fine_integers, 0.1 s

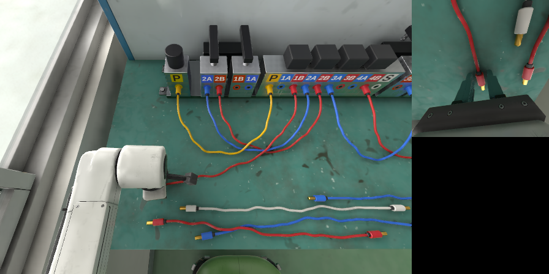R 568 334 16, -2 14 -99, -99 -14 0, 30. Base. Head 0 67. Camera 500 195 542, 39 0 -92, 0 -100 0
56760,33367,1641,-23010,19971,1600,3033,0,0,0,-11,11707

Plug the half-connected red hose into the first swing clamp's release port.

56670,33381,1608,-23011,19971,1597,33,8,1,0,-13,11705
